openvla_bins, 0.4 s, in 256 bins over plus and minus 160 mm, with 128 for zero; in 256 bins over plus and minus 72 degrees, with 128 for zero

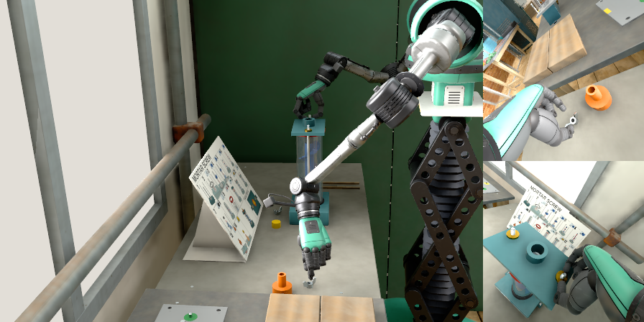R 231 -138 1875, 7 99 13, -99 8 -8, 9, tips 17 30 107, 18 62 108, 6 45 62, -10 43 56, -22 42 51. L 177 289 1454, 5 95 32, -12 -32 94, 17, tips 15 -24 124, 15 -70 125, 6 -43 74, -10 -40 66, -21 -39 60. Base. Camera 795, -5 -95 -32

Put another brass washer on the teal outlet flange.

128 128 128 128 128 128 27 128 124 129 127 133 130 128 128 128 128 128 128 128 128 128 129 129 128 128 128 128 46 128 128 128 128 128 128 128 128 128 128 128 128 128 128 128 128 128 128
